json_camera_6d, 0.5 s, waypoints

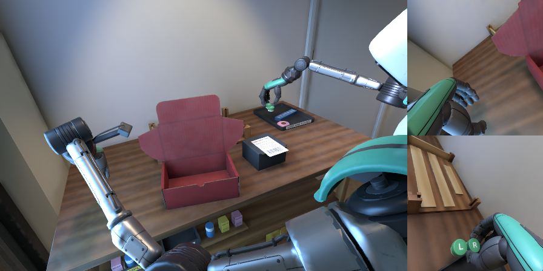R 305 -145 1040, 2 85 53, -86 -25 44, 21, tips 16 30 124, 22 66 126, 4 67 125, -12 61 122, -28 63 109. L -270 123 614, 9 87 48, 42 40 -81, 40, tips 15 -20 124, 21 -74 125, 4 -74 125, -12 -75 122, -27 -77 109. Base. Camera 507, -10 -87 -48
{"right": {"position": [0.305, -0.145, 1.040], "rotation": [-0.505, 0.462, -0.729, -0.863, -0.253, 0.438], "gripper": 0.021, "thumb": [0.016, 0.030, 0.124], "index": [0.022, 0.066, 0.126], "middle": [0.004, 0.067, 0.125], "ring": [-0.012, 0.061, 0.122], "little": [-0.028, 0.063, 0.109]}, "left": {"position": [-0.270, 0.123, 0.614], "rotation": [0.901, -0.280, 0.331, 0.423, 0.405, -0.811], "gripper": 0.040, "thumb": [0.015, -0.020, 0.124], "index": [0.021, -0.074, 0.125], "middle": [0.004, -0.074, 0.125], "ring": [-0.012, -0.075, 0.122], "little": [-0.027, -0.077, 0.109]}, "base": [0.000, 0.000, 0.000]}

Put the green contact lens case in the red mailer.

{"right": {"position": [0.267, -0.098, 0.932], "rotation": [-0.485, 0.458, -0.744, -0.874, -0.239, 0.423], "gripper": 0.006, "thumb": [0.017, 0.042, 0.121], "index": [0.021, 0.058, 0.123], "middle": [0.004, 0.063, 0.124], "ring": [-0.012, 0.061, 0.122], "little": [-0.027, 0.063, 0.110]}, "left": {"position": [-0.270, 0.123, 0.614], "rotation": [0.901, -0.280, 0.331, 0.423, 0.405, -0.811], "gripper": 0.040, "thumb": [0.015, -0.019, 0.124], "index": [0.021, -0.074, 0.126], "middle": [0.004, -0.074, 0.125], "ring": [-0.012, -0.075, 0.122], "little": [-0.027, -0.078, 0.109]}, "base": [0.000, 0.000, 0.000]}
